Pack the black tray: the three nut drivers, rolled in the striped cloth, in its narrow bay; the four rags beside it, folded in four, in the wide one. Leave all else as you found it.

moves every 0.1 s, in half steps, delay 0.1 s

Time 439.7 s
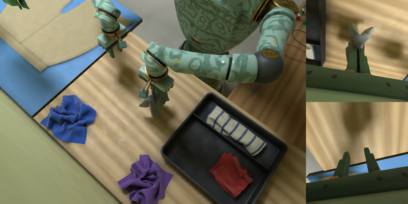C566 R466710402500600500433500426034e443656470 L509692346500600500423500564003e580632336

hold
hold
hold
hold
hold
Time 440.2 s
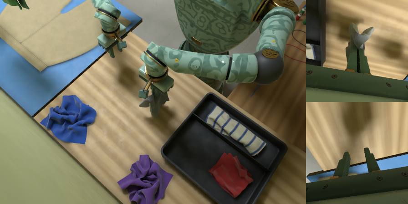C566 R466710402500600500433500426034e443656470 L509692346500600500423500564003e580632336

hold
hold
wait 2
L508500488
L515500474
L522500461
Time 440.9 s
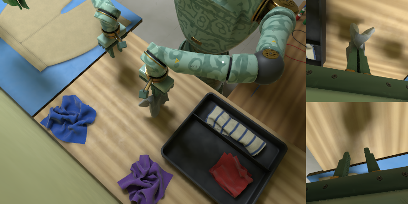C566 R466710402500600500433500426034e443656470 L509692345500600500423500564003e581632336

L528500453
L531502450
L533502449499502498500
L534504450
L535504452
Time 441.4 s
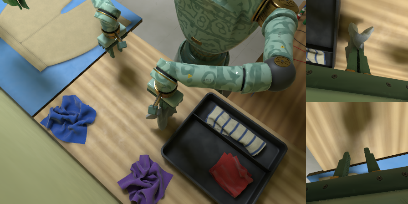C566 R466710402500600500433500426034e443656470 L517693332500600500423500564003e589634332

L537506453500500500500
L541506455
L543506458501500502500
L543508461
L542512462503500503500
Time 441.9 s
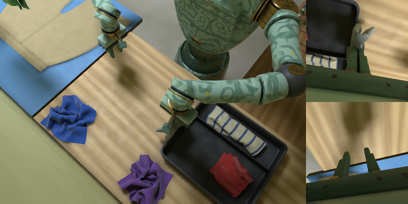C566 R466710402500600500433500426034e443656470 L528695318500600501424499565003e601638328

L543514464503500503500
L543518464503500503500
L541522465504500505500
L541522465504500505500
L541524468504500505500
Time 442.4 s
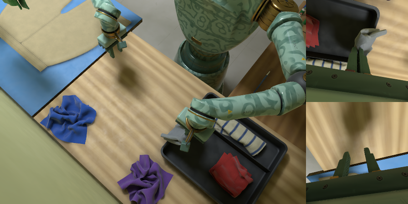C566 R466710402500600500433500426034e443656470 L540700308496600504424495565003e613644326

L540528469505500506500
L538532471508500509500
L534534472509500511500
L532538476510500512500
L527542480509498514500
